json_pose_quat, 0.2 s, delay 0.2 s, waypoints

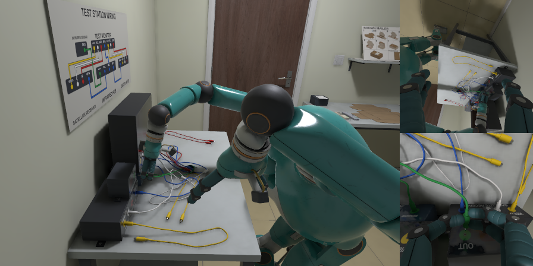R 594 44 110, 20 8 -98, -11 99 6, 5, tips 0 -11 130, 12 11 129, -12 10 132. L 350 386 298, 12 -41 -90, 96 26 1, 126, tips 0 75 145, 12 -74 147, -12 -74 147. Base. Camera 418 820 613, -1 -92 -38, -100 0 4
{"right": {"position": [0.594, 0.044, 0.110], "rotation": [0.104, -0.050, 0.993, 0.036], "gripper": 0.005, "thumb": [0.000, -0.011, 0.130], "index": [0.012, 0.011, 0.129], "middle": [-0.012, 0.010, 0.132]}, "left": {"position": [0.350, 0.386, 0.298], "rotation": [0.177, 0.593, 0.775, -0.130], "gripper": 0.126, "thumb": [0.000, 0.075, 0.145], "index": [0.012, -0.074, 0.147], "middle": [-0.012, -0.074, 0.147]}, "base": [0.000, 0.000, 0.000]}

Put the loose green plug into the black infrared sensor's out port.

{"right": {"position": [0.602, 0.042, 0.110], "gripper": 0.000, "thumb": [0.000, 0.000, 0.123], "index": [0.012, 0.004, 0.126], "middle": [-0.012, -0.002, 0.126]}, "left": {"rotation": [0.175, 0.595, 0.774, -0.131]}, "base": [-0.001, 0.000, 0.000]}
